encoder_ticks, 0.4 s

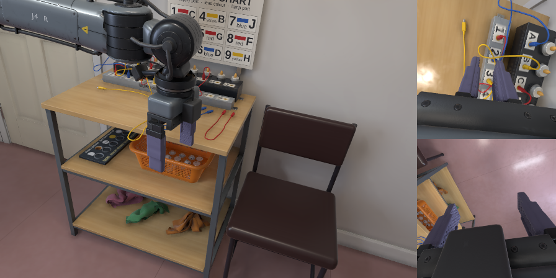R joints 19 -5 -16 71 2 -91 15, 524 -105 233, 0 0 -100, 0 -100 0, 94. L joints 0 84 -91 109 -26 -26 114, -90 475 190, -42 6 -91, -19 97 16, 23. Torso joints 695. Base. Camera 779 -523 564, -34 78 -52, 89 45 9
2261,1987,1868,2857,2069,1017,2217,94,2050,3005,1007,3285,1748,1752,3350,23,695,0,0,2048

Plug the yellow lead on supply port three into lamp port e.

2261,1987,1869,2857,2069,1018,2216,94,2123,2724,1036,2943,1414,1964,3309,45,696,0,0,2048
